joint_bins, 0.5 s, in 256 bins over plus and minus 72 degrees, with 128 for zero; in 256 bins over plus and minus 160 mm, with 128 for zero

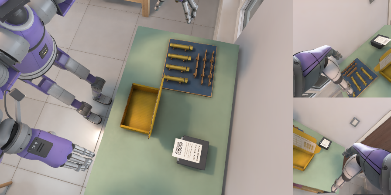R joints 102 66 -30 122 79 -109 44, 435 -284 376, 0 0 -100, 100 0 0, 96, tips 15 -12 123, 21 106 124, 4 106 125, -13 107 122. L joints 112 46 -41 103 65 -110 40, 530 232 397, 0 0 -100, -100 0 0, 96, tips 15 12 123, 23 -106 124, 6 -106 125, -10 -40 70. Torso joints 419. Base. Camera 652 -227 912, -15 28 -95, 91 40 -3

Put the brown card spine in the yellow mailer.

128 128 128 128 128 128 128 255 128 128 128 128 128 128 128 128 128 128 128 128 124 134 120 130 126 139 130 203 128 117 129 129 142 129 128 139 128 128 128 126 128 128 128 128
